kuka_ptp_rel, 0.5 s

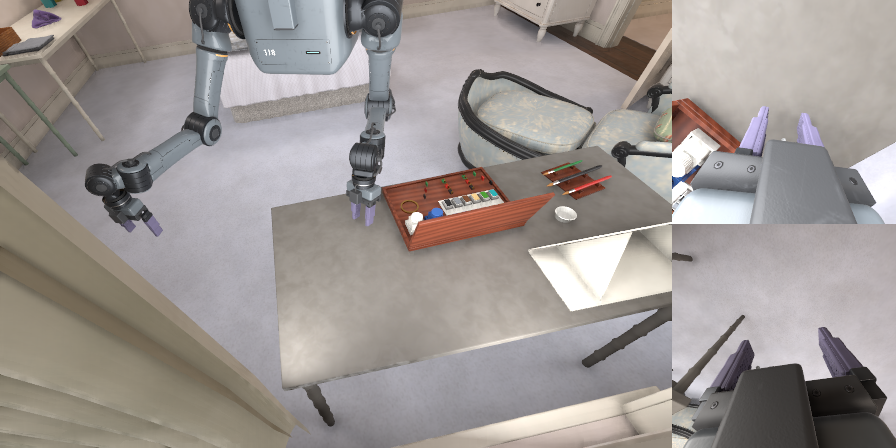R joints 22 13 7 77 41 -105 -51, 520 -439 68, 0 0 -100, 0 -100 0, 94. L joints -21 -3 3 125 -11 -92 -23, 345 240 47, 20 -1 -98, -48 -87 -9, 43. Torso joints 447. Base. Camera 992 375 789, -62 -22 -75, -23 97 -9

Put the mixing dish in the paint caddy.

R: PTP_REL {A1 0.08, A2 -0.04, A3 -0.03, A4 -0.07, A5 0.00, A6 0.03, A7 0.03}
L: PTP_REL {A1 7.10, A2 5.20, A3 -2.01, A4 -3.11, A5 0.76, A6 -3.70, A7 4.30}
